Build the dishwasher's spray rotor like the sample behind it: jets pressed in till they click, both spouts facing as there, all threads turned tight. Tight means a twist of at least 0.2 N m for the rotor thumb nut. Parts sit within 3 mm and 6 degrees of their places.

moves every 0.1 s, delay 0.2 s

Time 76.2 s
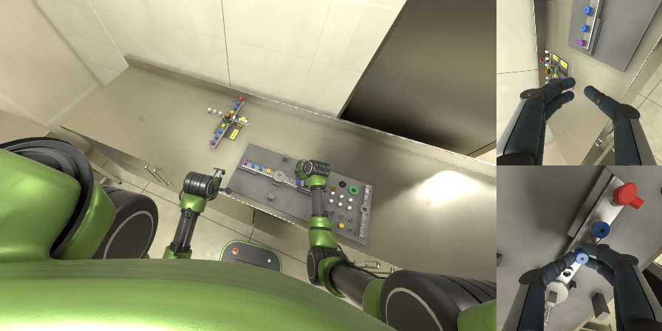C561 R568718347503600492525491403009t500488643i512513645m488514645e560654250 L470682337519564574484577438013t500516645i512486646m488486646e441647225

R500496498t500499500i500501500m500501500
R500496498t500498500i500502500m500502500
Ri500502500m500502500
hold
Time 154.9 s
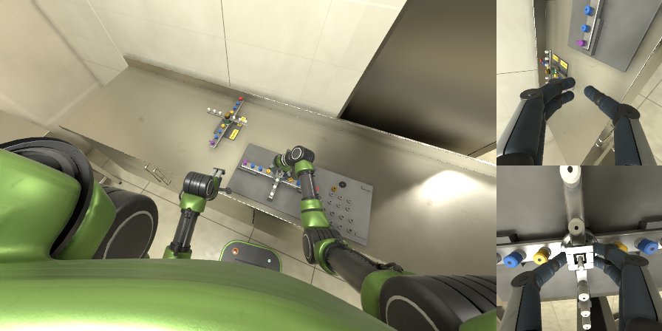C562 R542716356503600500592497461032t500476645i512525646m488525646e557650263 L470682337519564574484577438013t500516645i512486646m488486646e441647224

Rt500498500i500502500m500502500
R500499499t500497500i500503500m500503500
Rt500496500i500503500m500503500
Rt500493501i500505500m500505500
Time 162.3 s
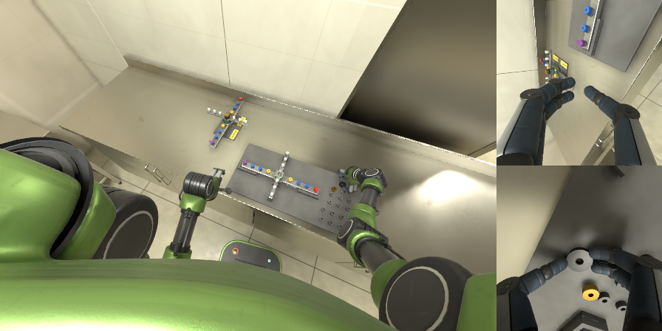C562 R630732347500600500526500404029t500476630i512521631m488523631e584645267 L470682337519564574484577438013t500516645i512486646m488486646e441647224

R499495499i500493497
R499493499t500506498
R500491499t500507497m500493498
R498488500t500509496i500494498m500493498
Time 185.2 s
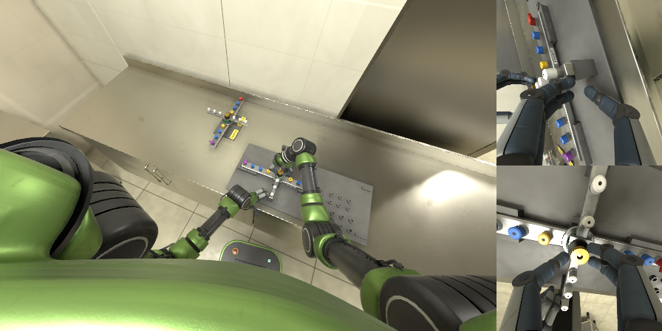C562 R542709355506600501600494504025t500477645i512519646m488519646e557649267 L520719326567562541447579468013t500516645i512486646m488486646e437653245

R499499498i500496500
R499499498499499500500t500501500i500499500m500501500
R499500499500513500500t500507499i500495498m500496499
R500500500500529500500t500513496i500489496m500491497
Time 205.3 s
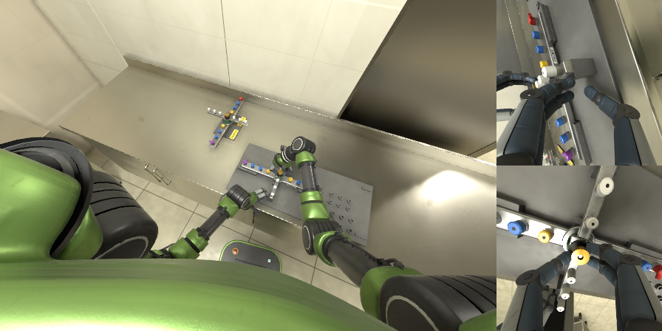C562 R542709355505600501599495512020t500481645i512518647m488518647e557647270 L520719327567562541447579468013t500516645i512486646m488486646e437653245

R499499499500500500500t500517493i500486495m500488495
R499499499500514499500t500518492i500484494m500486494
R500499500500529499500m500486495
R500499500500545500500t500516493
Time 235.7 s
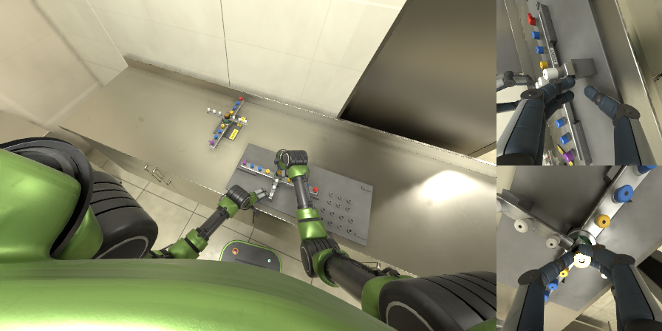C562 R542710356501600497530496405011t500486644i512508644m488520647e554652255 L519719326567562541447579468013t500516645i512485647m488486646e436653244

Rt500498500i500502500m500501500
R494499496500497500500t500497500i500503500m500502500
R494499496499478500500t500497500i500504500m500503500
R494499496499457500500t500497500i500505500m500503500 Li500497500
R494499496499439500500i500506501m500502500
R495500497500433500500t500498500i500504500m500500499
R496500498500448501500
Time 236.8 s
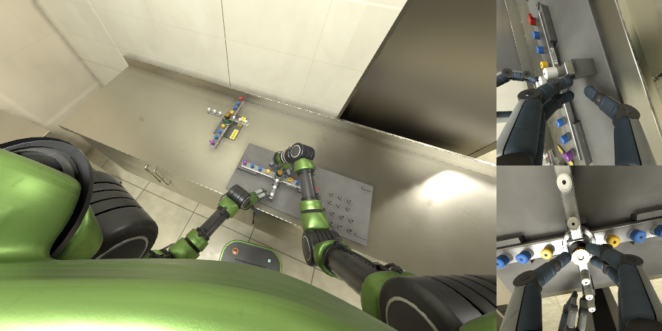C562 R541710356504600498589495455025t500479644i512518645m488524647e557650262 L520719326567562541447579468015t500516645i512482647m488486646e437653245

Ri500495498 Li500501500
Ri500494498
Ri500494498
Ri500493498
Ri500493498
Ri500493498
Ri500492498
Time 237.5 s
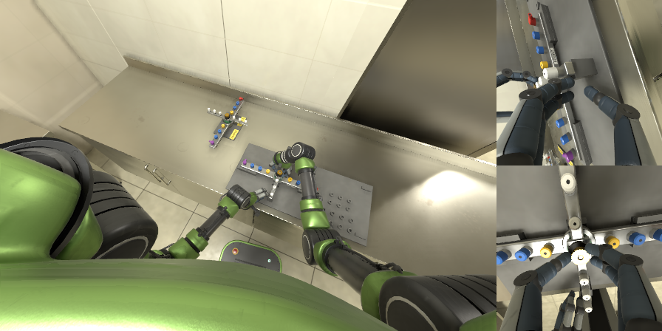C562 R541710356504600498590496457023t500480644i512516645m488524648e557650263 L520719327567562541447579468014t500516645i512485646m488486646e437653245

Rt500502502i500503502m500493499
R498500500i500504502
Rt500503501m500493499
Rt500505500m500494500
Rt500506500i500501500m500499500
Rt500504498i500497499m500496498
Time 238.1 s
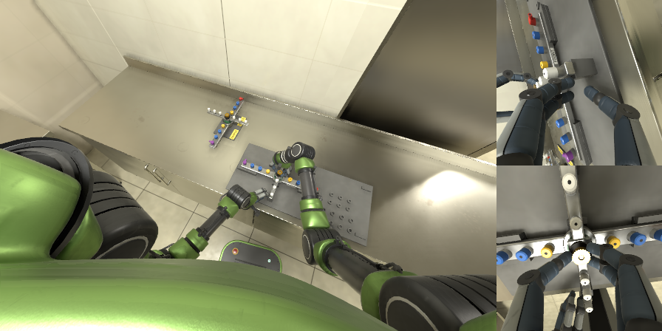C562 R541710356504600498590496457020t500481646i512519646m488519647e557650263 L520719327567562541447579468014t500516645i512485646m488486646e437653245

R500500499500504500500t500512495i500490497m500489496
R500500498500513500500t500519490i500484494m500481493
R500499498500521500500t500522489i500483494m500479492
R500499498500526500500t500519491i500486495m500482493
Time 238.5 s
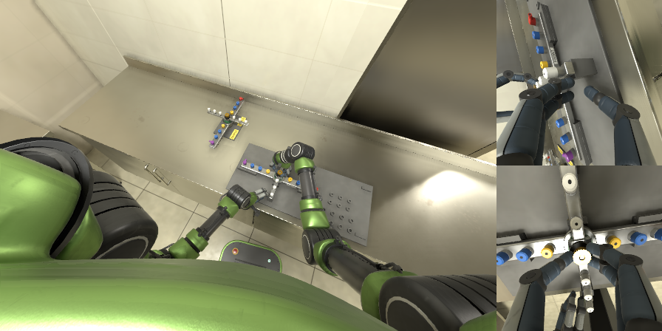C562 R541710356504600498590496457017t500485645i512519646m488519647e557650263 L520719327567562541447579468014t500516645i512485646m488486646e437653245

R499499498500528500500t500521489i500485494m500480492
R499499498500529500500
R499499498501525500500i500484494m500482493
hold
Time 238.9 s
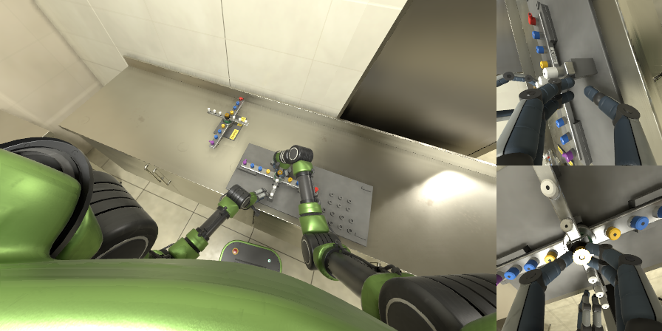C562 R541710356503600497573495432015t500485645i512518646m488517646e556651259 L520719326567562541447579468014t500516645i512485646m488486647e437653244

R499499498501508500500
hold
hold
hold
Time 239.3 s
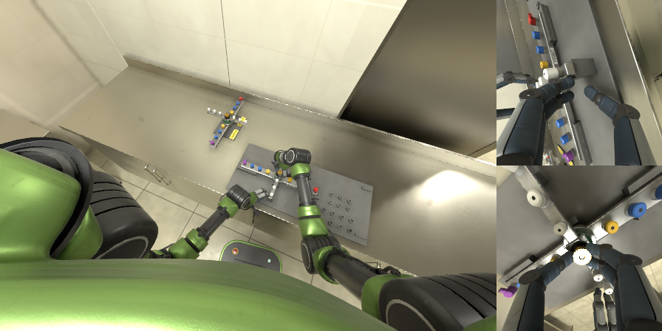C562 R541710356503600497561496421015t500485645i512518646m488517646e556652257 L520719326567562541447579468014t500516645i512485646m488486647e437653244

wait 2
R499499498500506500500
R499499498500511500500
R499499498500515501500
R499499498500515501500
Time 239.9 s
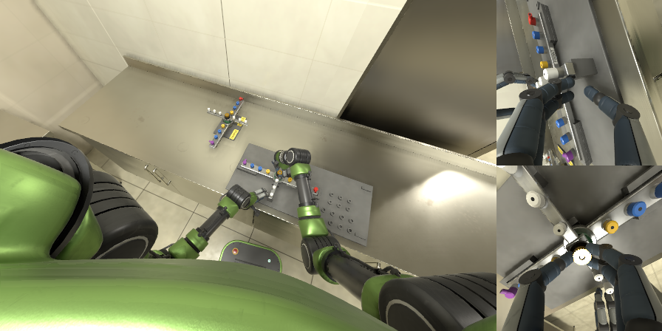C562 R541710356503600497558496419015t500485644i512518646m488517646e556652257 L520719326567562541447579468014t500516645i512485646m488486646e437653244

Li500500501
R498499497500506500500t500520490m500480491
hold
hold
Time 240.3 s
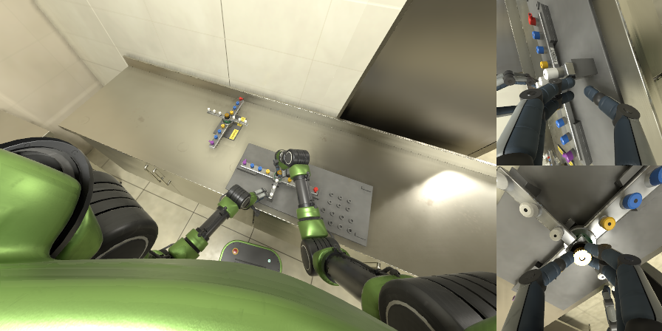C562 R541710356502600497547496412014t500486644i512516646m488518647e555652256 L519719326567562541447579468013t500516645i512485647m488486647e436653244

R497499497
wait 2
Rt500510496i500493498m500489497 Li500499500
R497498497t500499500i500499500m500499500
R497497497t500499500i500501500m500501500
R497497497t500498500i500503500m500503500 L499498498t500504500i500494500m500495500
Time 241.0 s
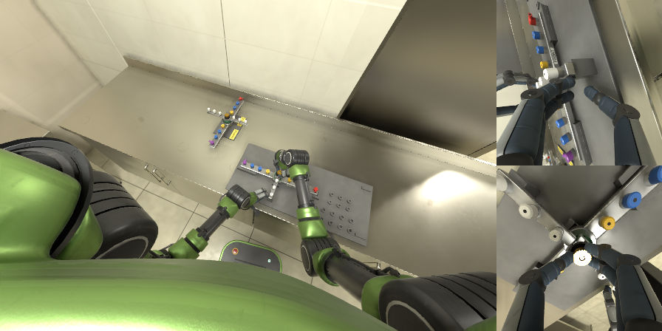C562 R541710356502600497546496411015t500485644i512516646m488519647e555652256 L519719326567562541447579468013t500516645i512486647m488486646e436653244

R498497498t500498500i500503500m500504500 L494495496t500508500i500489499m500491500
R499496499t500497500i500502499 L488490494i500488499
R500493499i500502499 L479484491i500492500
R500488499t500496500i500502500m500502500 L472478488i500499500m500498500
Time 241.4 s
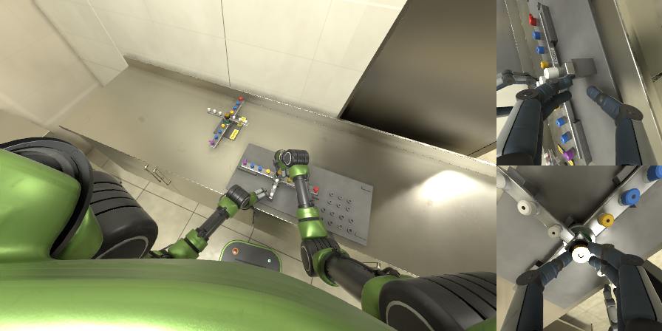C562 R541709356502600497545496411022t500482645i512521647m488521647e555652256 L519718326567562541447579468021t500519645i512481646m488482647e437653244

R500479499t500488500i500511500m500510499 L465473485
R502470498t500487501m500510500 L461471483i500503500
R512464491m500508500 L463472484
R526463483i500504500 L467475486
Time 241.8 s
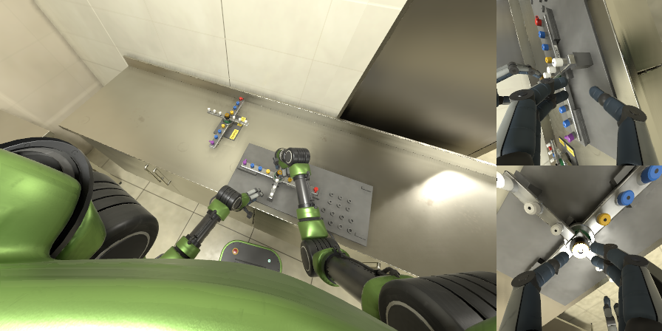C562 R541705356502600497545496411037t500473645i512527646m488528647e555652256 L509711322567562541447579468031t500524645i512475646m488477647e433650237

R541468473t500498500 L475480489
R549473468 L482485491
R550478468499500500500 L490491494
R545481471 L495495497
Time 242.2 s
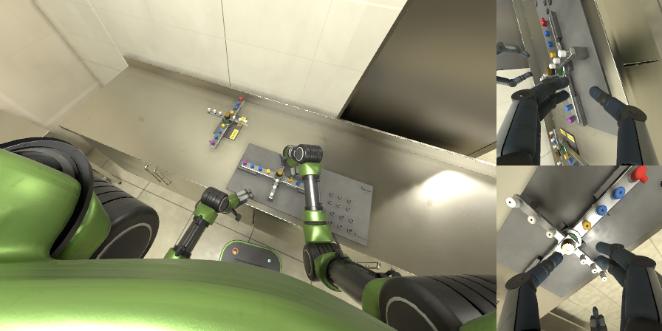C562 R550693350502600497545497411049t500466646i512533646m488533647e557653253 L499703318567562541447579468030t500524645i512477646m488477647e432646225

R535486477
R525489483
R514494489
R507497494
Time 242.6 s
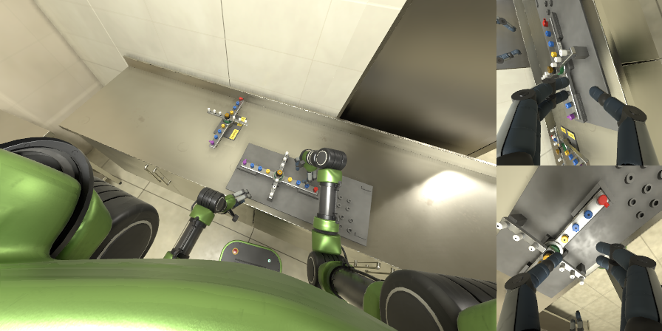C562 R564687342501600497545496411050t500466646i512533646m488533647e559654246 L497701318567562541447579468030t500524645i512477646m488477647e432645222

hold
hold
hold
hold
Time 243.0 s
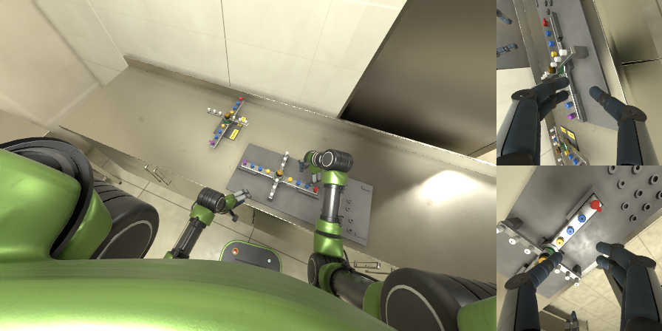C562 R567686340502600496545496411050t500466646i512533646m488533647e559654244 L497701318567562541447579468030t500524645i512477646m488477647e432645222

hold
hold
hold
hold
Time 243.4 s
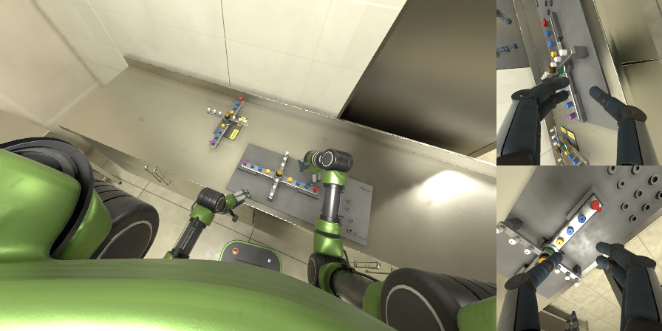C562 R567686340502600496545496411050t500466646i512533646m488533647e559654245 L497701318567562541447579468030t500524645i512477646m488477647e432645222

hold
hold
hold
hold
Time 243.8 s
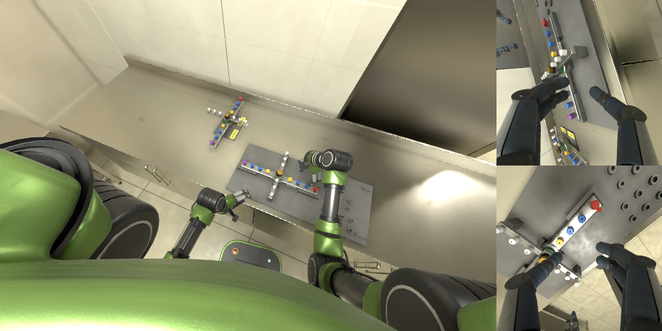C562 R567686340502600496545496411050t500466646i512533646m488533647e559654245 L497701318567562541447579468030t500524645i512477646m488477647e432645222

done
